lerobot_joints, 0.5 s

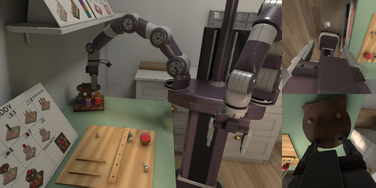R joints 91 38 22 70 1 50 -31, 53 -677 915, 1 -1 -100, -87 -49 0, 82. L joints -21 16 23 100 0 41 21, 410 55 955, 0 0 -100, 0 -100 0, 94. Torso joints 683. Base. Camera 1037 -24 1377, -86 -31 -41, -36 93 4
{"right_j1.pos": 91.2, "right_j2.pos": 37.7, "right_j3.pos": 21.8, "right_j4.pos": 69.6, "right_j5.pos": 1.0, "right_j6.pos": 50.0, "right_j7.pos": -31.1, "right_grip.pos": 87, "left_j1.pos": -20.7, "left_j2.pos": 16.1, "left_j3.pos": 22.6, "left_j4.pos": 100.4, "left_j5.pos": 0.1, "left_j6.pos": 40.8, "left_j7.pos": 20.6, "left_grip.pos": 100, "t1.pos": 683.5, "forward.pos": 0.0, "left.pos": 0.0, "turn_left.pos": 0.0}

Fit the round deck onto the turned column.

{"right_j1.pos": 91.2, "right_j2.pos": 38.4, "right_j3.pos": 22.3, "right_j4.pos": 69.5, "right_j5.pos": 1.1, "right_j6.pos": 48.8, "right_j7.pos": -31.2, "right_grip.pos": 76, "left_j1.pos": -20.7, "left_j2.pos": 16.2, "left_j3.pos": 22.6, "left_j4.pos": 100.4, "left_j5.pos": 0.0, "left_j6.pos": 40.8, "left_j7.pos": 20.7, "left_grip.pos": 100, "t1.pos": 683.5, "forward.pos": 0.0, "left.pos": 0.0, "turn_left.pos": 0.0}
